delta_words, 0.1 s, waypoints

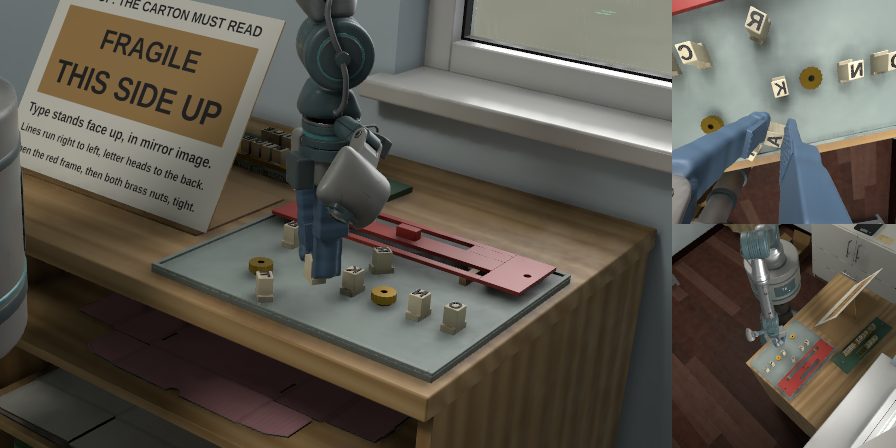R 17 519 1158, 1 100 -1, 40 -1 -92, 19. Base. Camera 576, 2 37 93, 100 -6 0

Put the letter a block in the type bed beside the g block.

R right 4 up 18 away 16 ccw 9 close 5 B500500500
